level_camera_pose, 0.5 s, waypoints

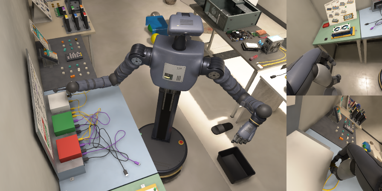R -454 1290 1156, -10 99 3, -34 -6 94, 0, tips 12 37 123, 16 59 126, 6 45 63, -10 43 56, -22 41 51. L 568 1131 731, -16 98 12, 61 1 79, 16, tips 15 -25 124, 15 -70 125, 6 -43 74, -10 -40 66, -21 -39 60. Base. Camera 1423, 4 74 67, 100 -5 0
R387822539490599503466494594000t500500500i500500500m500500500r500500500l500500500 L642783433484598512561501579016t500500500i500500500m500500500r500500500l500500500 B500500500

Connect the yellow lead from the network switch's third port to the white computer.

R385823537489599503465494594000t507529486i506467483m500500499l501499501 L641783432484598512561500579017
